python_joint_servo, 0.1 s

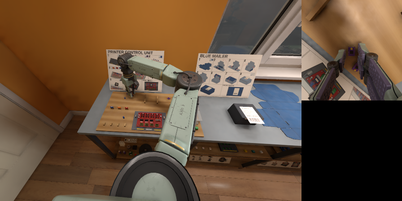R joints 25 97 -91 88 -83 89 -166, 763 181 51, 0 0 -100, -75 66 0, 24. Torso joints 590. Base. Head 4 48. Camera 234 5 568, 67 5 -74, 7 -100 0
arm.servo_j([0.441, 1.685, -1.591, 1.527, -1.454, 1.556, -2.905])
arm.gripper.move(0.024)
torso.move(0.590)
base.move(0.000, 0.000, 0.000)
head.move(0.069, 0.839)

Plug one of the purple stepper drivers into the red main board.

arm.servo_j([0.441, 1.685, -1.592, 1.527, -1.452, 1.555, -2.871])
